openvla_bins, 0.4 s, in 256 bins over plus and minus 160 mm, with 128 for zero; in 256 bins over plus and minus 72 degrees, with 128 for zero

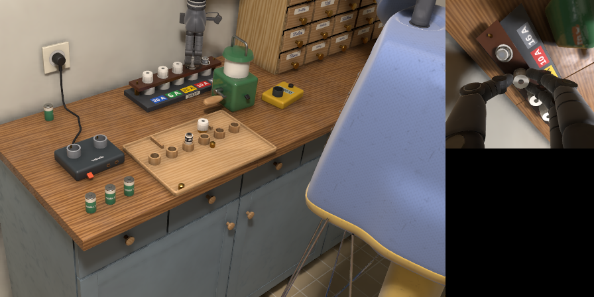R -102 -301 1928, -10 82 57, 6 58 -82, 22, tips 0 -23 176, 15 22 178, -15 22 178. Camera 1817, 9 -82 -57

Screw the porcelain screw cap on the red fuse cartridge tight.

129 128 128 121 189 170 13 128 128 128 128 128 128 128 128 128
